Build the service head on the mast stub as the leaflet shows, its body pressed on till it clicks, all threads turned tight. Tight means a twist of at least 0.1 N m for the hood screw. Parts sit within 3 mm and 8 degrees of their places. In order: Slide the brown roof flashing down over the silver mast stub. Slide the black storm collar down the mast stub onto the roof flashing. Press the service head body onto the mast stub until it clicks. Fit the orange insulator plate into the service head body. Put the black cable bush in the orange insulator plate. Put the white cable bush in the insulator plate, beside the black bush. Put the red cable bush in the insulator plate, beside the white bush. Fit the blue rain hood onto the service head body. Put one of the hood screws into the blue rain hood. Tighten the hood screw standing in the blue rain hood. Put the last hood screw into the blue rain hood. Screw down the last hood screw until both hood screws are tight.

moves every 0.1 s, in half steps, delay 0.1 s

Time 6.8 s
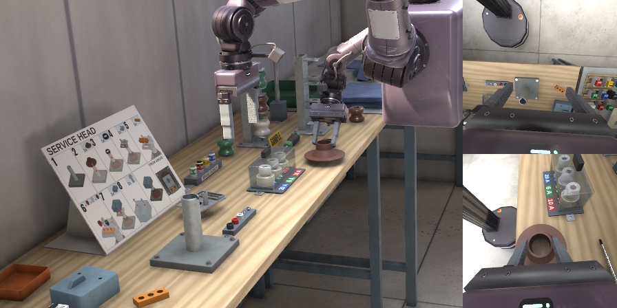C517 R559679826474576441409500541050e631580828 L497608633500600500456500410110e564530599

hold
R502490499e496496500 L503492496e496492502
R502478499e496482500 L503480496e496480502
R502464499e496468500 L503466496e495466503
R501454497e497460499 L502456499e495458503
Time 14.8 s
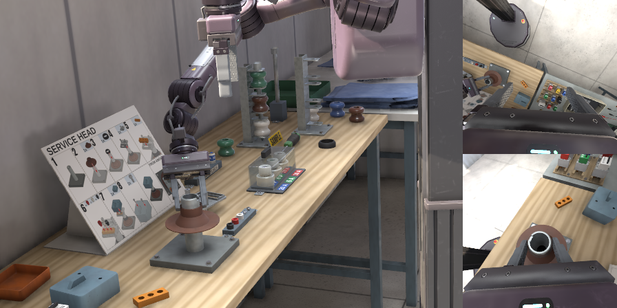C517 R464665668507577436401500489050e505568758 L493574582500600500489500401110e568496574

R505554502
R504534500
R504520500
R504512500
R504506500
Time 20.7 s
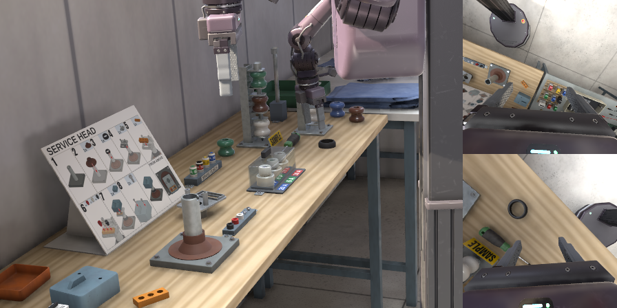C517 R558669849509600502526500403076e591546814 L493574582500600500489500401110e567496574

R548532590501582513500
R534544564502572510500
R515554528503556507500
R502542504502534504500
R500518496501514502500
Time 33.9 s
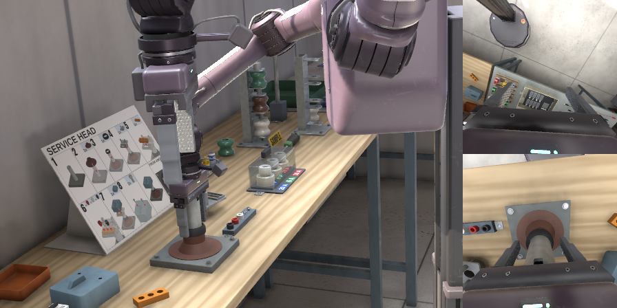C517 R464676669500600500459500409092e521569699 L477574477500600500490500400110e552496470

R503480501
R503450501e502476510
R502420504500488500500e508460516
R502400508500468500500
R502402532500452500500
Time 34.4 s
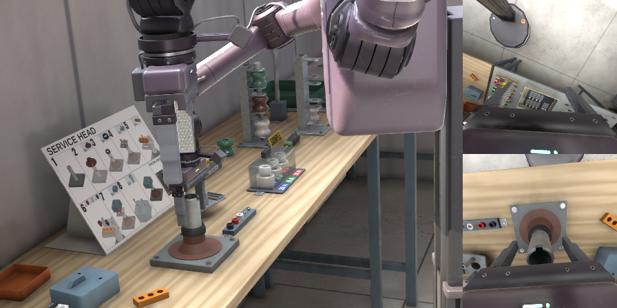C517 R464663670500600500466500406092e524562702 L477574477500600500490500400110e552496470

R501422568499444498500
R501454597499442498500
R501490612500442500500
R501518616500444500500
R500536613500446500500
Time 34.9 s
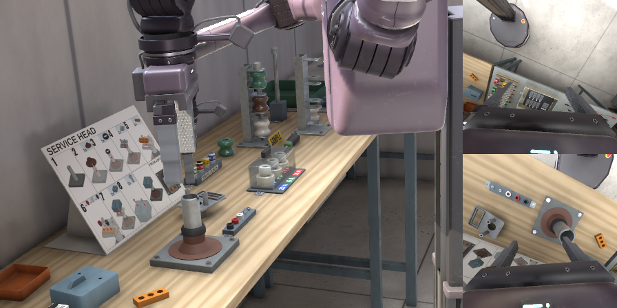C517 R464650692500600500518500402092e532556707 L477574477500600500490500400110e552496470

R500546608500446500500
R501550606501446502500e478508490
R499548602501448502500
R499546598503450501500
R502544581503454501500
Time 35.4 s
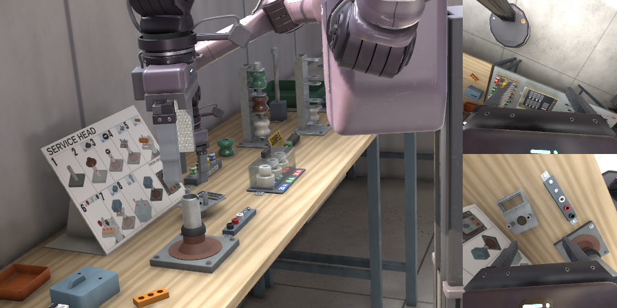C517 R463663722500600499563499422092e525560703 L477574478500600500490500400110e552496470

R501540555501464502500
R500528529501476502500
R502512510
hold
hold
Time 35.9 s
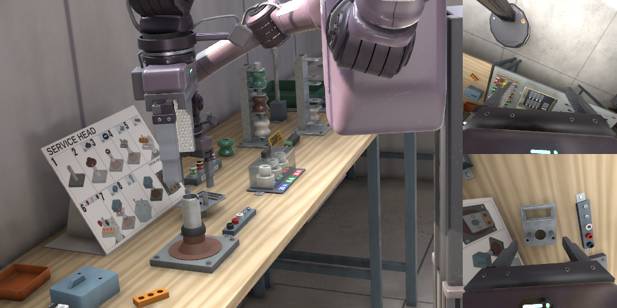C517 R463671733500600499580500440092e520564699 L477574478500600500490500400110e552496470

hold
R501498497
hold
R500498496
hold
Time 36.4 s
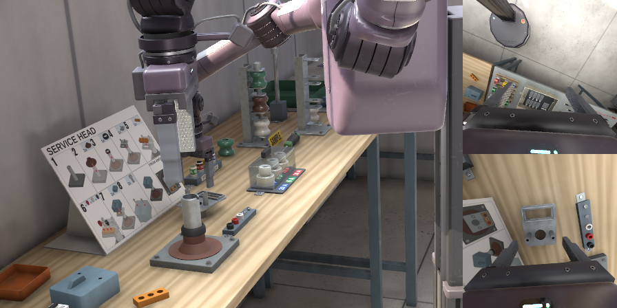C517 R463671733500600500579500439092e519564699 L477574478500600500490500400110e552496470

hold
R504496498
hold
R504500498
R504516498
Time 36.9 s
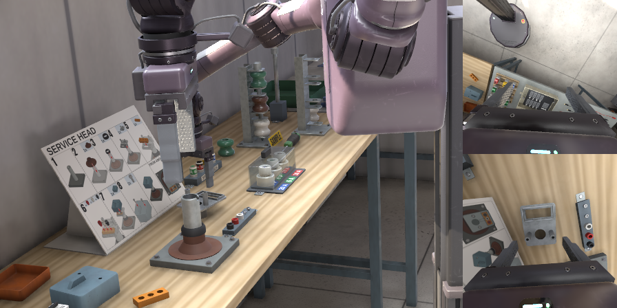C517 R463670733500600500579500439092e520564700 L477574478500600500490500400110e552496470

R504532498
R504542498
R501544497500498500500
R504538498
R504524498
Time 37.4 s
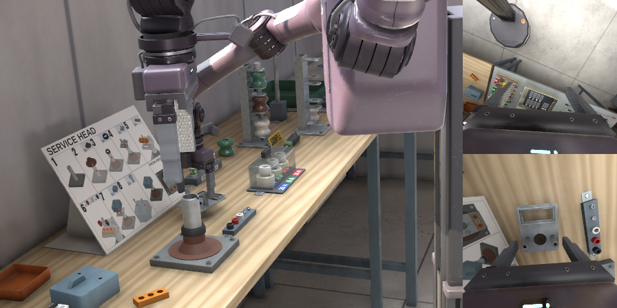C517 R463681733500600499580500440092e514572693 L477574478500600500490500400110e552496470

R504510498
hold
hold
R504498498
hold
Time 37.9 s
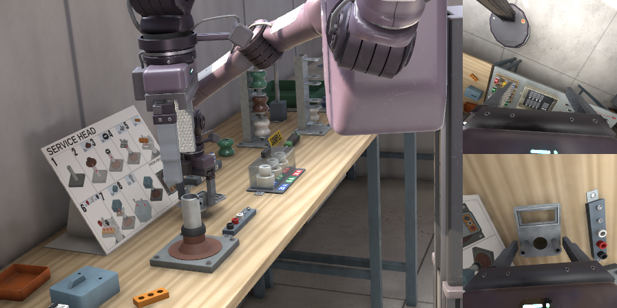C517 R463683733500600500580500440092e513574691 L477574478500600500490500400110e552496470

hold
hold
hold
R505496497
R507496497
hold
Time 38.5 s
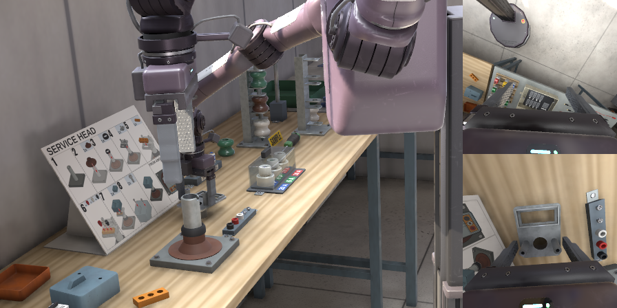C517 R463683733500600500580500440092e513574691 L477574478500600500490500400110e552496470

hold
hold
R504498498500500500460
R504498498500500500460
R504498498502500499460
hold
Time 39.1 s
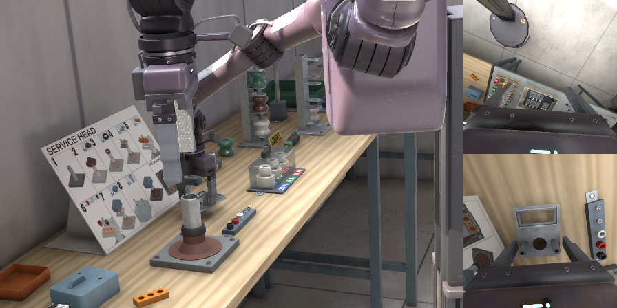C517 R464683733500600500580500440092e514574692 L477574478500600500490500400110e552496470

hold
R504496498500500500460
R504496498500500500460
R504496498500500500490
R503496496501500502490
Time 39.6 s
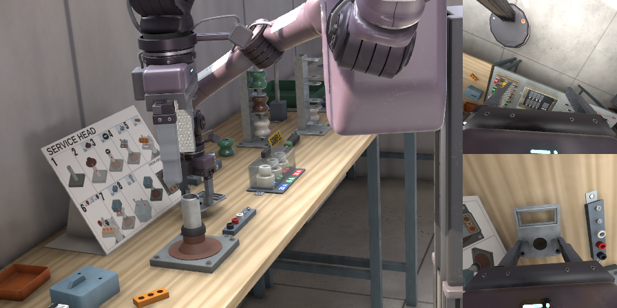C517 R464683733500600500580500440073e513574691 L477574478500600500490500400110e552496470

R503496496501500502490
hold
hold
hold
hold
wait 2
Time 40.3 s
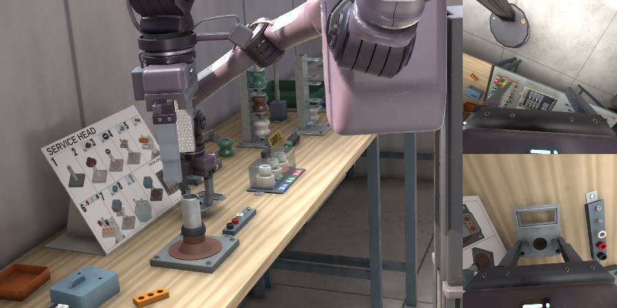C517 R464683733500600500580500440073e514573692 L477574478500600500490500400110e552496470

hold
R504464498500506500500
R503430496500514500500
R505402491500530500500
R506390475498546501500e548438546
R505400445498554501500e548448537
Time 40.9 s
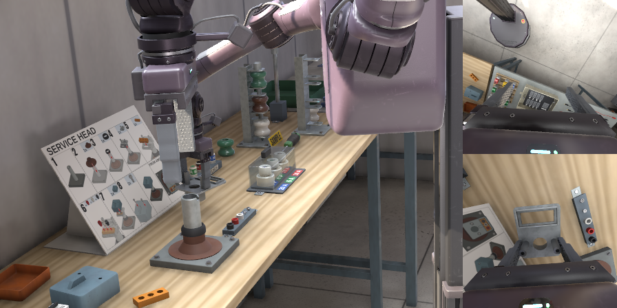C517 R464668732500600501569501427073e521564700 L477574478500600500490500400110e552496470

R506422413499556498500
R504436395499554498500
R504446390500552500500
R503450388500550500500
R505452387500550500500
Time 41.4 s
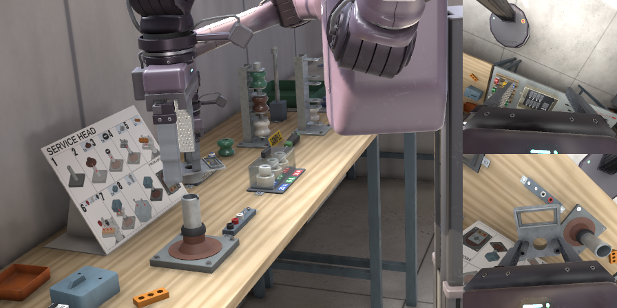C517 R464649707500600501524501403073e534555708 L477574478500600500490500400110e552496470

R505452387497552499500
R507456387497552499500e477488493
R506466389500550500500e466480489
R505478396500546500500e456474485
R505504425497538499500e460482485
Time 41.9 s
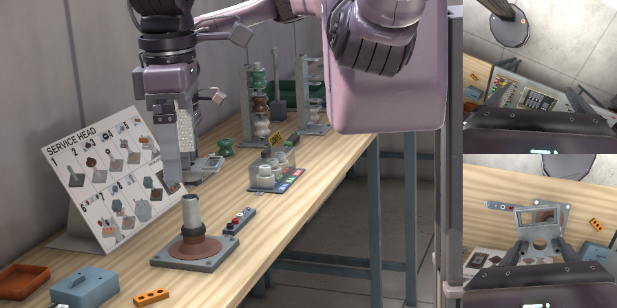C517 R465638677499600501476501403073e531552707 L477574478500600500490500400110e552496470

R504524461497530499500
R503520483498516501500
R504506498500506500500
hold
hold
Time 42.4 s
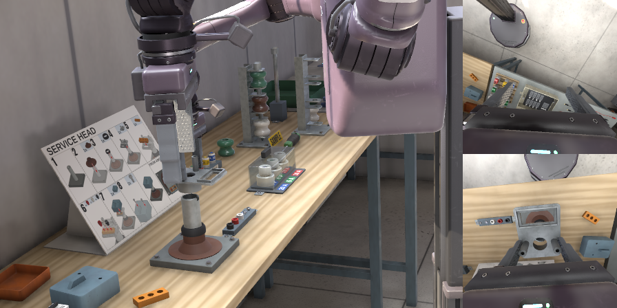C517 R466641669500600500459500409073e526551705 L477574478500600500490500400110e552497470

hold
hold
R500500500
R499500503
hold
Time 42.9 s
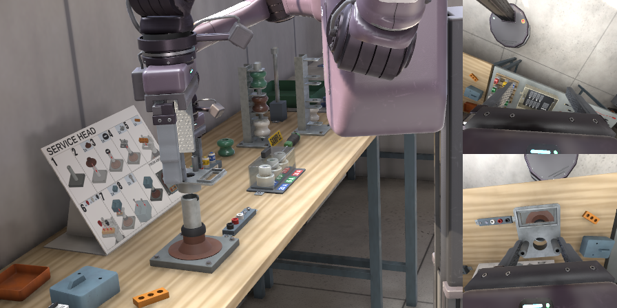C517 R465642669500600500459500409073e525551705 L477574477500600500490500400110e552497470

hold
hold
R504504498
R502512499
R502518499
R502518499
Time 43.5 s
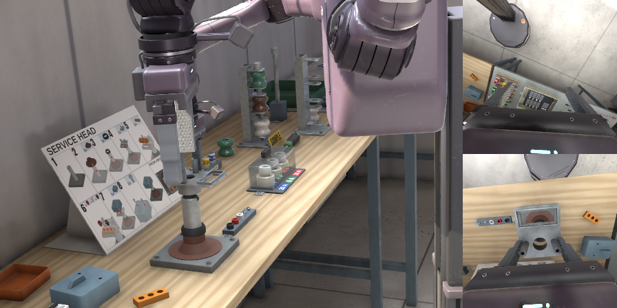C517 R465644669500600500459500409073e525552704 L477574477500600500490500400110e552497470

R503520501
R503522501
R503522501
R504522500
R504522500
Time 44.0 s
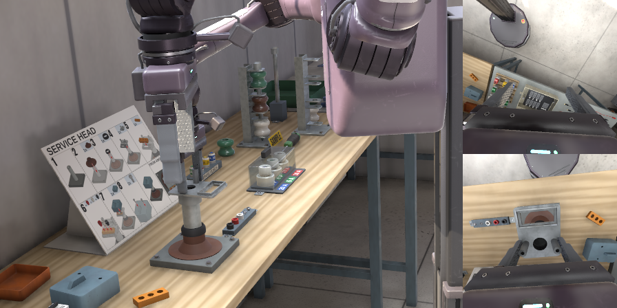C517 R465650669500600500459500409073e524554704 L477574477500600500490500400110e552497470

R503518501
R503510501
hold
hold
hold
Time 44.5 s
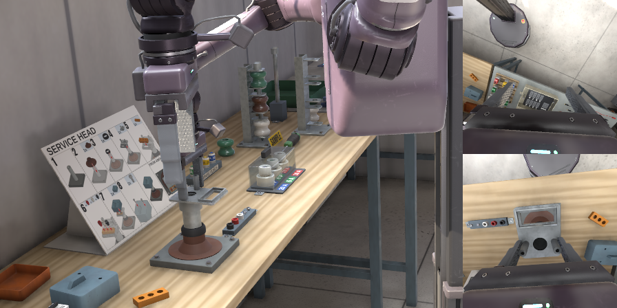C517 R465653669500600500459500409073e523555703 L477574477500600500490500400110e552497470

R503510501
R503516501
R504522500
R504526500
hold
R504524500
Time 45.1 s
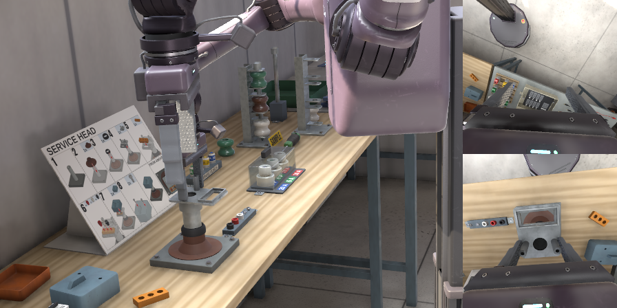C517 R465653669499600500459500409073e523556703 L478574477500600500490500400110e552496470

hold
hold
R505514502
R505504502
R504496500
R504492500
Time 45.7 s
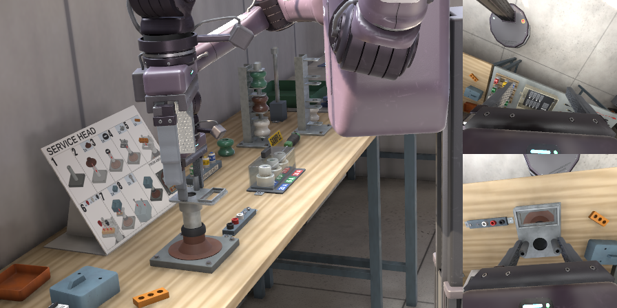C517 R465653669499600500459500409073e524556703 L477574477501600500490500400110e552497470

R504490500
hold
hold
hold
R504496498500500500500
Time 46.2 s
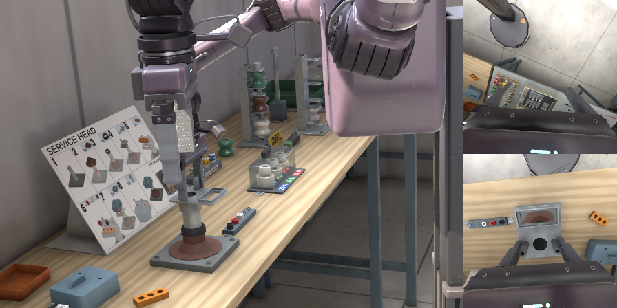C517 R465653669500600500459500409073e524556704 L477574477500600500490500400110e552497470

hold
hold
R504496500
R502498499
hold
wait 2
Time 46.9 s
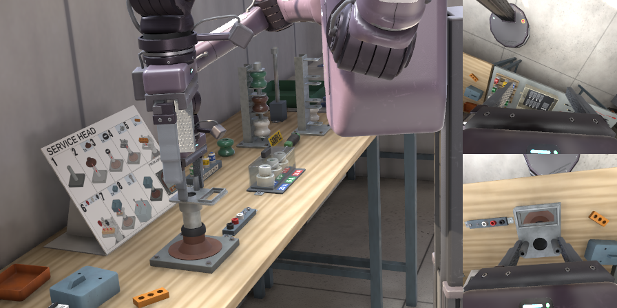C517 R465653669500600500459500409073e524556703 L477574477500600500490500400110e552497470

R502498499500500500513
hold
hold
hold
hold
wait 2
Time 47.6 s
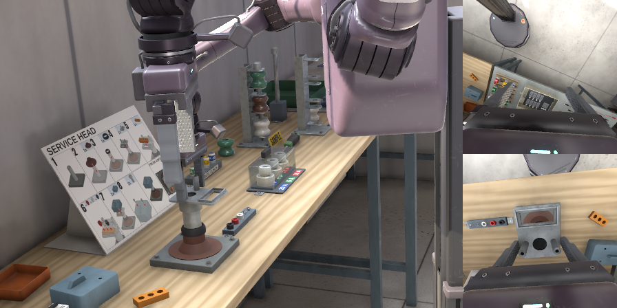C517 R465653668500600500459500409086e523556703 L477574477500600500490500400110e552497470

R505476502
R505442502
R496428482500490500500
R481434449500476500500e458470480
R466460419499466498500e427460461
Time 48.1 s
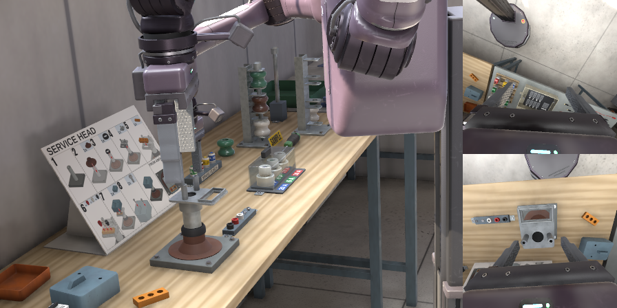C517 R464642666499600500464500407086e524553704 L477574478500600500490500400110e552497470

R455488399500462500500e411466442 Le493500499
R454516396500460500500e409476428
R458542400500458500500e415498422
R463564411500458500500
R471580423500460500500
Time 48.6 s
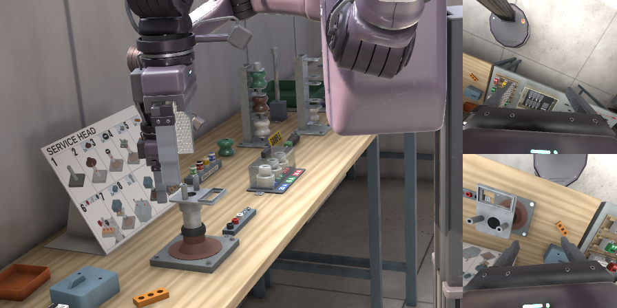C517 R451647637501600500505500400086e499548684 L477575477501600500490500400110e552497470

R471586428499462503500
R472592429499460503500
R473592438498460501500
R478594448500462500500
R487586468501468502500
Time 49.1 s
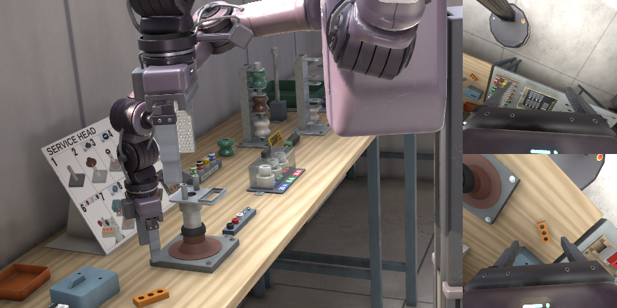C517 R442672618501600500541500409086e488562661 L477574477500600500490500400110e552497470

R497570488499476503500
R504544503498484501500
R504518505
hold
hold
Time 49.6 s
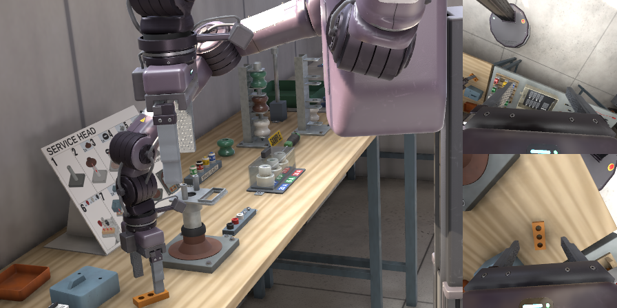C517 R442683617500600500553500415086e488568655 L477574477500600500490500400110e552497470

R504502503500502500460
R504516503500502500460
R504530505501500502460
R504532505
R502526504
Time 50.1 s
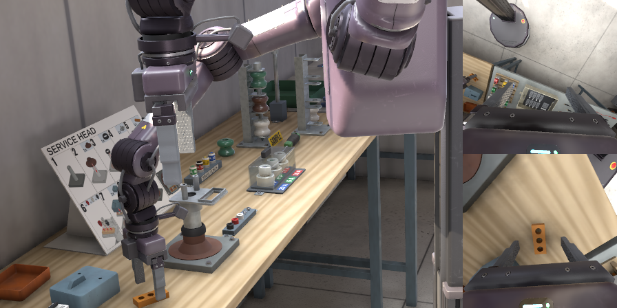C517 R442689617500600500552501415079e488572653 L477574477500600500490500400110e552497470

R504514503500500500466
hold
hold
R501498502
hold
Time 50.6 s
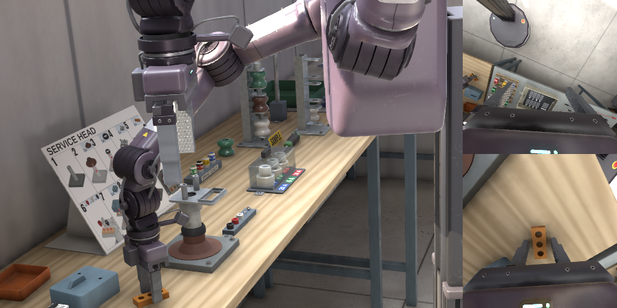C517 R442691617500600501552501415045e488573652 L477574477500600500490500400110e552497470

hold
L504498503
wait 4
R504498503
hold
R502498504
hold
hold
